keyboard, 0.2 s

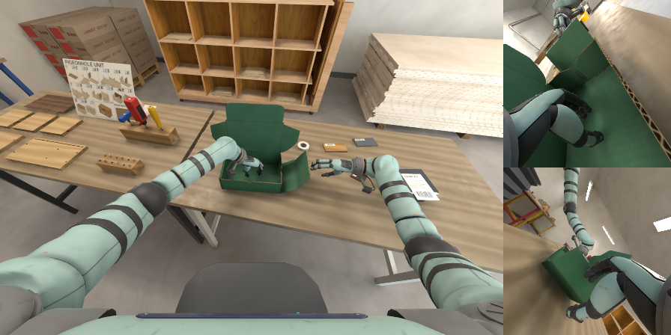R 264 526 400, -59 77 26, -78 -62 7, 55, tips 13 5 104, 18 73 106, 4 73 105. L 5 594 438, 0 100 0, -97 0 -25, 37, tips 12 -17 105, 18 -67 106, 3 -66 106. Base. Head 0 49. Camera 609, 0 78 62, 100 0 0

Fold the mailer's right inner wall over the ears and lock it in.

R> a19 f8 w2 j1 L> z16 thumb 0 2 0
